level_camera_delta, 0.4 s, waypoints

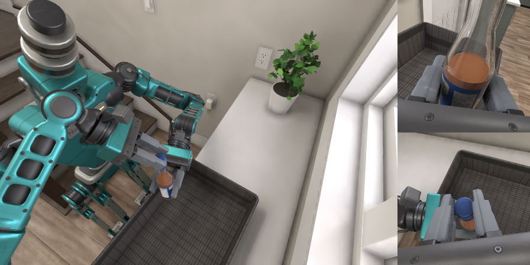R -82 400 260, 74 67 -4, -5 0 -100, 26. L -87 535 241, -25 22 -94, -97 0 25, 50. Camera 1606, 1 77 64, 100 -1 0

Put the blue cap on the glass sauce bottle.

R500509500500500500474 L500500500500500500490
